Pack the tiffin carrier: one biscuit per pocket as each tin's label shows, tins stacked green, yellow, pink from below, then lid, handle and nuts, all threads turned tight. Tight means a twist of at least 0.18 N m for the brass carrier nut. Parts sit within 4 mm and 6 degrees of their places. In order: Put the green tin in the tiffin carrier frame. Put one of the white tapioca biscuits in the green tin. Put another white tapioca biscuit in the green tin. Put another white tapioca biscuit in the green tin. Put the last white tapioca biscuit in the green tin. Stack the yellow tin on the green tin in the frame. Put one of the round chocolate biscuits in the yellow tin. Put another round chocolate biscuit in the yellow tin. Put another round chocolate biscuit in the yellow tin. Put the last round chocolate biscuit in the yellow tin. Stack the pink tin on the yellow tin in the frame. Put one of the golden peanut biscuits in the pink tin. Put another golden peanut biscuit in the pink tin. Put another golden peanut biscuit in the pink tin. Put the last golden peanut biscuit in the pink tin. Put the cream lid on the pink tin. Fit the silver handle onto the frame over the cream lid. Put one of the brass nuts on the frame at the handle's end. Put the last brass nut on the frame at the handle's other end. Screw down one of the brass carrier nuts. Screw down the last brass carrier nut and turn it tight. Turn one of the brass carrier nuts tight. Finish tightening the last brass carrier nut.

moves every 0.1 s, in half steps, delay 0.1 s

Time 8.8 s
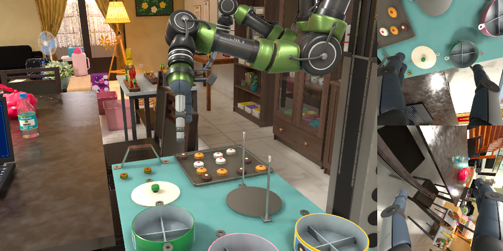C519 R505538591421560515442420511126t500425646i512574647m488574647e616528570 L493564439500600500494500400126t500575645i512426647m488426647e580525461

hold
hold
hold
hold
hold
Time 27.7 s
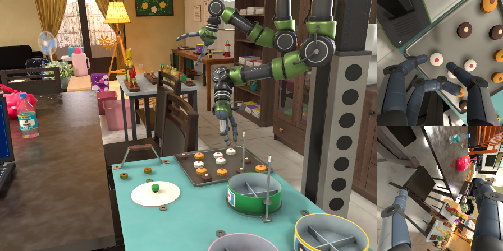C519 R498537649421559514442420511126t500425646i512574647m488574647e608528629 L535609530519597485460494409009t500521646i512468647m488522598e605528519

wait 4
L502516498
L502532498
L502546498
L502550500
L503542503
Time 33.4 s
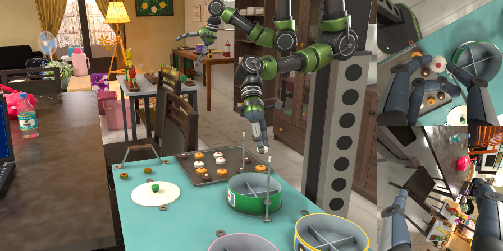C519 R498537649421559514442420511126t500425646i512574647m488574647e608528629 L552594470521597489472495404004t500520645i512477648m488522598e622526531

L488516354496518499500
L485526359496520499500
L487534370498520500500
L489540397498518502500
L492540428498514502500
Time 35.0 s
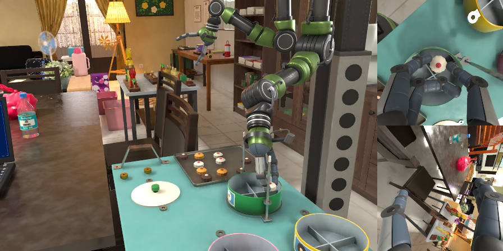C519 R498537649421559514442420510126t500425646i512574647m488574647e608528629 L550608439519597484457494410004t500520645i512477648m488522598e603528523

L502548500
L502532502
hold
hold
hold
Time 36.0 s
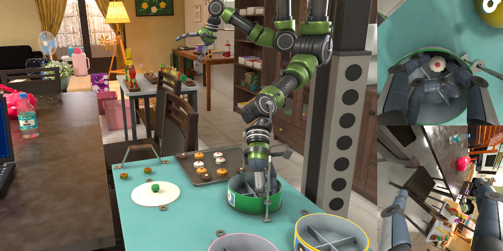C519 R498537649421559514442420510126t500425646i512574647m488574647e608528629 L550616439519597484457494410008t500521646i512471648m488522598e602529521

Li500500499
Lt500499500i500502499
Li500502499
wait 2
L502480498
L502458498
L500432500
L495418503
L471418512
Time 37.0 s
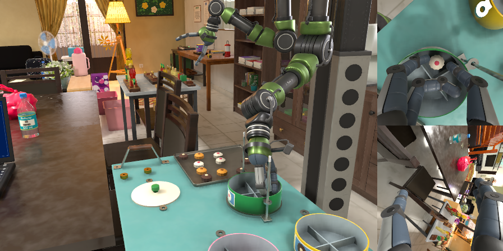C519 R498537649421559514442420510126t500425646i512574647m488574647e608528629 L549609439519597484457494410007t500521646i512473647m488522598e604528523

L440430521500502500500
L406452534
L385472544
L384488568502502500500
L398496589
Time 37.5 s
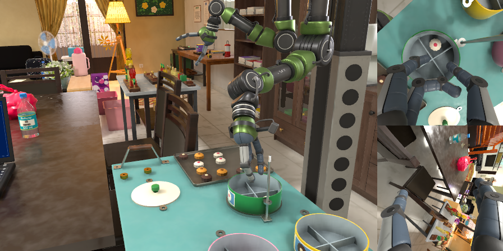C519 R498537649421559514442420510126t500425646i512574647m488574647e608528629 L535599444519597484456494410007t500521646i512473647m488522598e599529519

L422502616502504502500
L447504632
L471506643
L489506647500502500500
L499508648500502500500
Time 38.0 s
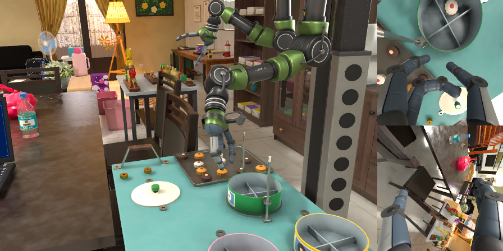C519 R498537649421559514442420510126t500425646i512574647m488574647e608528629 L522599466518597484455493411007t500521646i512473647m488522598e600529520

L507510647
L510514646502504500500
L512520644
L513532638
L512544626
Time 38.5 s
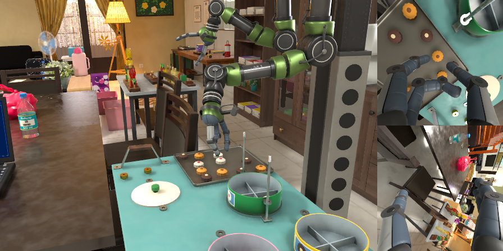C519 R498537649421559514442420511126t500425646i512574647m488574647e608528629 L522602494518597483453493412007t500521646i512473647m488522598e605528521

L511550597
L508550563
L505538532
hold
L503508505500502500500
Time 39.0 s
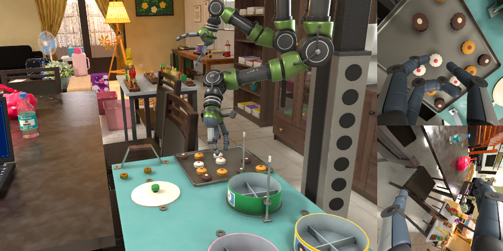C519 R498538649421559514442420511126t500425646i512574647m488574647e608528629 L524611510518597483453493412007t500521646i512473647m488522598e602529520

L502502502500502500500
hold
hold
Li500495500
hold
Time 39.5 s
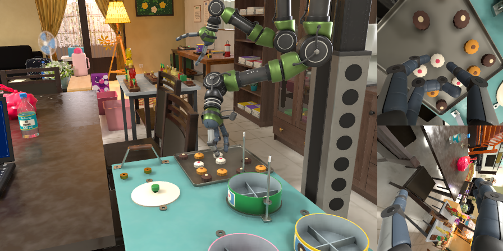C519 R498537649421559514442420511126t500425646i512574647m488574647e608528629 L524611510518597483452493413007t500521646i512472647m488522598e602529520

hold
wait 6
L502502500500506500500
L502504500500512500500
L502508500500522500500
L502512500500530500500
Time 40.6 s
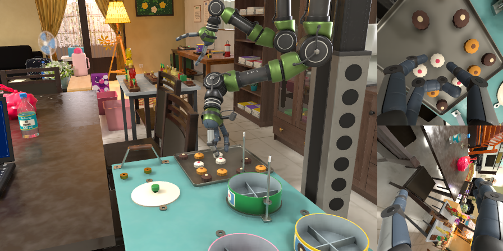C519 R498537649421559514442420511126t500425646i512574647m488574647e608528629 L524612510517597483449494414009t500521646i512468647m488522598e603529520

L500514500500534500500
L500516500500534500500
L500522500500526500500
L502528500502518500500
L506528501
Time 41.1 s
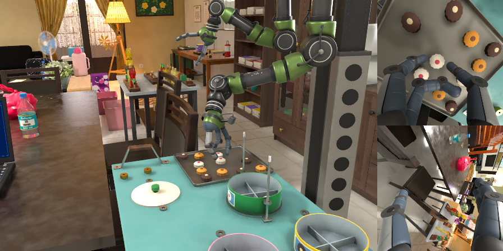C519 R498537649421559514442420511126t500425646i512574647m488574647e608528629 L523615510514597479433494426009t500521646i512468647m488522598e605528520

L508524502
hold
L506508501500500502500
hold
hold
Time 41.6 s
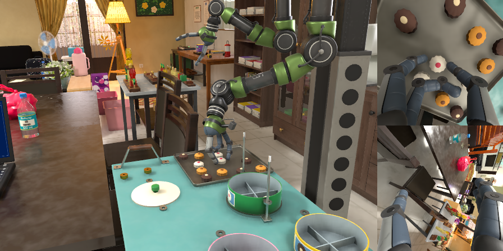C519 R498537649421559514442420511126t500425646i512574647m488574647e608528629 L524619510513597480431494428009t500521646i512468647m488522598e606528520

Li500499500
hold
Li500507500
Li500505501
Li500504501
hold
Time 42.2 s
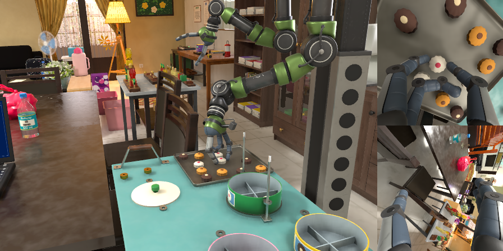C519 R498537649421559514442420511126t500425646i512574647m488574647e608528629 L524619511513597480431494428007t500521646i512472648m488522598e606528520

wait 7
L502498500
hold
hold
Li500502500
hold
Li500501500
hold
Li500507499
hold
Lt500500499i500507499
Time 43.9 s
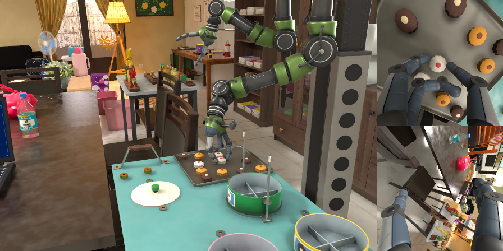C519 R498537649421559514442420511126t500425646i512574647m488574647e608528629 L524619511513597480431494428005t500521646i512476648m488522598e606528520

Lt500499499i500507499
Lt500497498
Lt500495498i500506499
Lt500494498
Lt500493499
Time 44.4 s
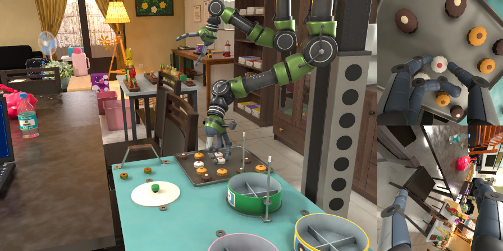C519 R498537649421559514442420511126t500425646i512574647m488574647e608528629 L524619511513597480431494428004t500522645i512478648m488522598e606528520

Lt500492499
hold
hold
hold
L500482498500498500500
L499464494500494500500
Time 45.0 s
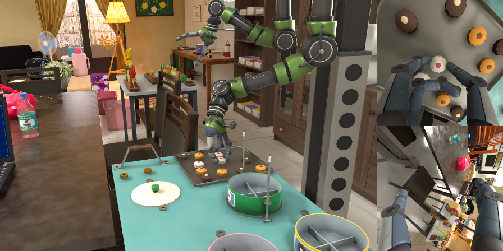C519 R498537649421559514442420511126t500425646i512574647m488574647e608528629 L524619511513597480431494428003t500519645i512477648m488522598e606528520

L494448474500482500500
L489446450500470500500
L482450428500458500500
L476458415500452500500
L475468410500448500500
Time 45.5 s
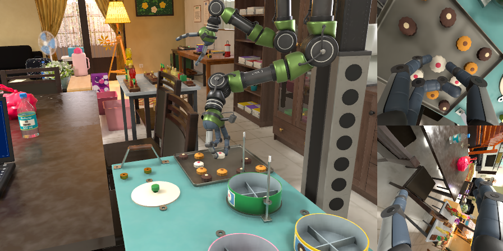C519 R498537649421559514442420511126t500425646i512574647m488574647e608528629 L522610503516597482443494418003t500519645i512476648m488522598e604529520

L475474412498448500500
L477478413498448500500
L478480415498448500500
L478482417500446500500
L480484417500446500500
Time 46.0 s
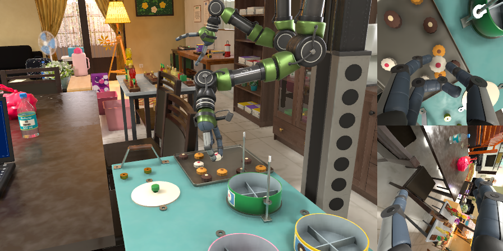C519 R498537649421559514442420511126t500425646i512574647m488574647e608528629 L517605487521597489475494403003t500519645i512476648m488522598e591528519

L482486418498446500500
L484486418498448500500
L488484419498448500500
L494484421500448500500
L502484420500446500500
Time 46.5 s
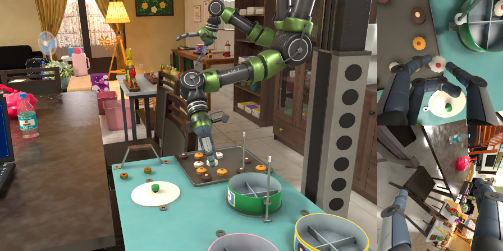C519 R498537649421559514442420511126t500425646i512574647m488574647e608528629 L514603471524597496510494401003t500519645i512476648m488522598e578525513

L512484423500446500500
L525482426500446500500
L538482433498448500500
L554484445498448500500
L567486458498448500500
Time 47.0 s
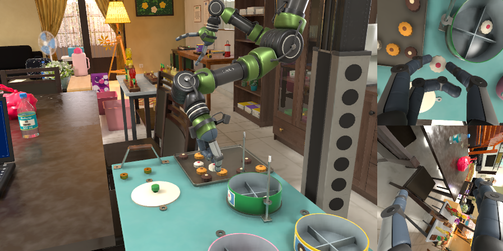C519 R498537649421559514442420510126t500425646i512574647m488574647e609528629 L517600457523597505544494410003t500519645i512476648m488522598e572523506

L578488473500446500500
L588490485500446498500
L592492492500446498500
L595498497500448498500
L598506500500448500500
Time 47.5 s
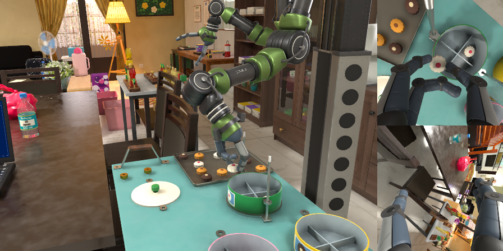C519 R498537649421559514442420510126t500425646i512574647m488574647e609528629 L532598453520597513572494431003t500519645i512476648m488522598e579525505

L597512499500452500500
L580522502500458500500
L557528501500468500500
L533524501
L516516502500490498500
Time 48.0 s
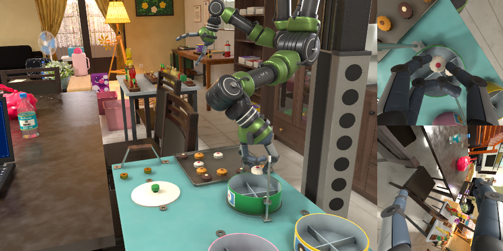C519 R498537649421559514442420510126t500425646i512574647m488574647e608528629 L548602453515597518589494454003t500519645i512476648m488522598e585526506

hold
hold
hold
hold
L502512502
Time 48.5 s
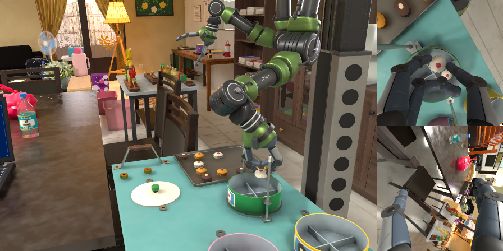C519 R498537649421559514442420510126t500425646i512574647m488574647e608528629 L549603453516597519590494457003t500519645i512476648m488522598e585526506

L502526502
L499546504
L500558502
L500558502
L502550502
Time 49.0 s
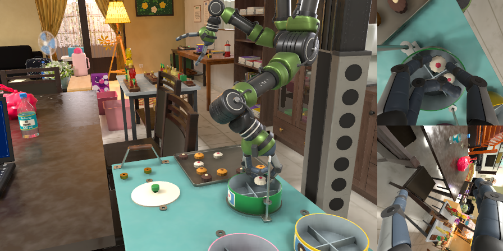C519 R498537649421559514442420510126t500425646i512574647m488574647e608528629 L548611453516597519590493457003t500519645i512476648m488522598e583525504

L502532502
L502516502498498502500
hold
hold
hold
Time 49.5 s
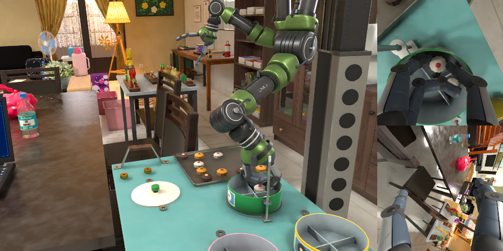C519 R498537649421559514442420510126t500425646i512574647m488574647e608528629 L548616453516597518590494457003t500519645i512476648m488522598e581525503

hold
Lt500503500i500494500
Lt500505500
Lt500506500i500494500
Lt500502500i500498500
Lt500498500i500500499
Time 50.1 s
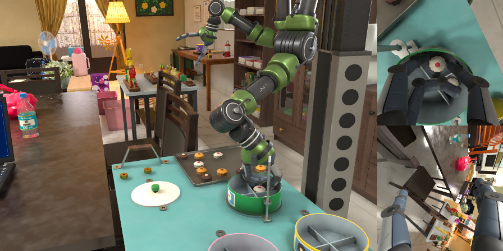C519 R498537649421559514442420510126t500425646i512574647m488574647e608528629 L548615453516597518590494457010t500523645i512471648m488522598e582525503

Lt500495500i500501499
Li500502499
Lt500498500i500501499
Lt500501500
hold
Li500499500
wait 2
L502480500
L502458500
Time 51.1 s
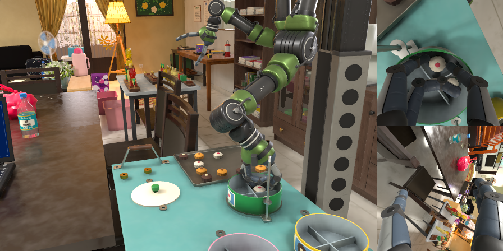C519 R498537649421559514442420510126t500425646i512574647m488574647e608528629 L548615453516597518590494458006t500521645i512472647m488522598e582525503

L504430501500502502500
L507412504500504502500
L525418516497508503500
L541434528495512505500
L550462552492518508500
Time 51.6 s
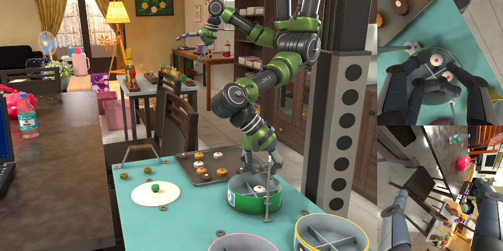C519 R498537649421559514442420510126t500425646i512574647m488574647e608528629 L550603454515597517589494455006t500521645i512472647m488522598e589527510

L544482576490522510500
L523496604487526513500
L499500623486530515500
L474502633485532519500
L459502636487534520500
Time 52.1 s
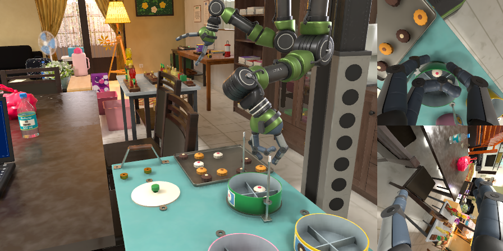C519 R498537649421559514442420510126t500425646i512574647m488574647e608528629 L555600468510599508583496444006t500521645i512472647m488522598e604529522

L447504634487534522500
L438506629488536524500
L430510626488536524500
L425512622490536524500
L419516621492534525500
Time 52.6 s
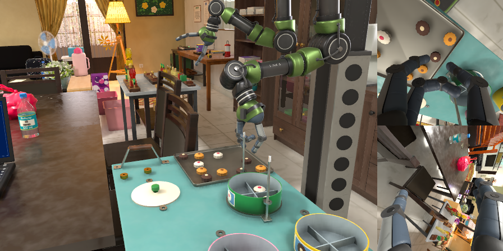C519 R498537649421559514442420511126t500425646i512574647m488574647e608528629 L543601495496600496566500425006t500521645i512472647m488522598e617527522

L416520618495532523500
L417528612495530523500
L423536601497526520500
L441542579498522516500
L459542554499516512500
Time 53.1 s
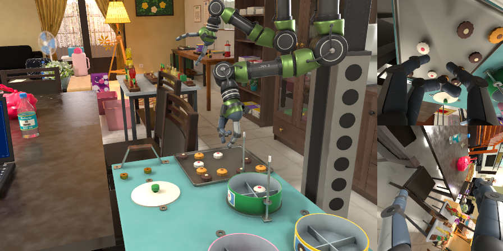C519 R498537649421559514442420511126t500425646i512574647m488574647e608528629 L527606516481598494549504413006t500521645i512472647m488522598e610528519

L479532530
hold
hold
hold
L500500500
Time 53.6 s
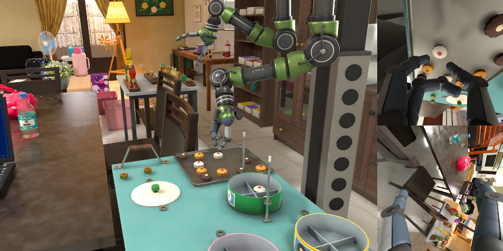C519 R498537649421559514442420511126t500425646i512574647m488574647e608528629 L523611521477597495544506411006t500521645i512472647m488522598e607528519

hold
Li500495500
hold
hold
hold
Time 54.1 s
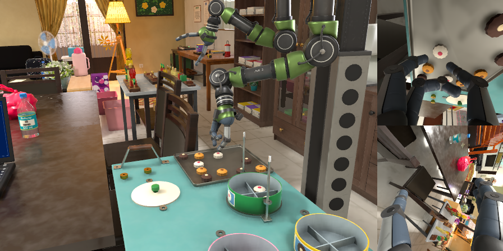C519 R498537649421559514442420511126t500425646i512574647m488574647e608528629 L523611521477597495544506411009t500521645i512468647m488522598e607528519

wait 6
L502504500500506500500
L500508500500514500500
L500514500500522500500
L500518500500528500500
L500526500500524502500
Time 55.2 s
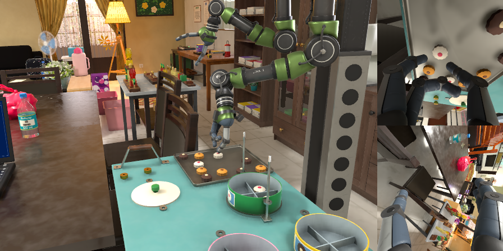C519 R498537649421559514442420511126t500425646i512574647m488574647e608528629 L522612521476597497536506407009t500521645i512468647m488522598e608528519

L500532500500518502500
L502530502
L501524506500506500500
hold
L501508504
